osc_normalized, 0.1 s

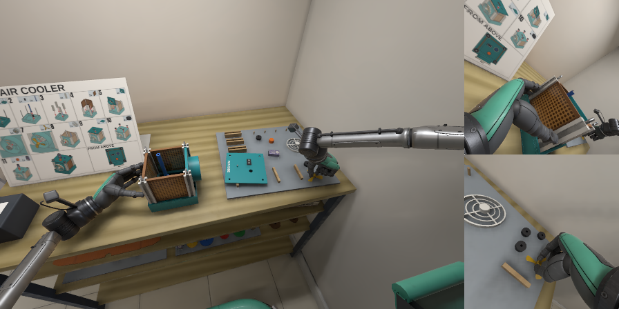R 454 -424 28, 0 0 -100, 10 -99 0, 1, tips 15 33 124, 17 56 126, 6 44 72, -10 40 64, -21 39 58. L 519 163 84, -1 -100 0, -100 1 0, 96, tips 15 13 122, 21 -107 124, 4 -108 124, -13 -108 121, -28 -105 102. Base. Head -14 41. Camera 109 -20 548, 69 -18 -70, -23 -97 1

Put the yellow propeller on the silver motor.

[0.000, 0.000, 0.042, 0.000, 0.000, 0.000, 1.00, 0.000, 0.000, 0.000, 0.000, 0.000, 0.000, 0.000, 0.000, -0.007, 0.000, 0.000, -0.011, 0.000, 0.000, 0.000, 0.000, 0.000, 0.000, 0.000, 0.000, 0.000, -1.00, 0.000, 0.000, 0.000, 0.000, 0.000, 0.000, 0.000, 0.000, 0.000, 0.000, 0.000, 0.000, 0.000, 0.000, 0.000, 0.000, 0.000, 0.000, 0.000, 0.000]
